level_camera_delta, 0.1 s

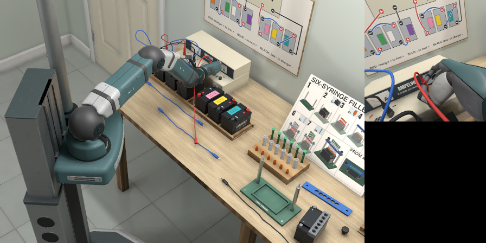R 152 1328 1809, -6 46 89, 99 -9 11, 1, tips 18 35 107, 20 56 108, 7 45 62. Base. Camera 2226, 1 68 73, 100 -2 0

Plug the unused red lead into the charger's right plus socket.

R500499500500500500499t501507497i501492495m500500500 B500500500
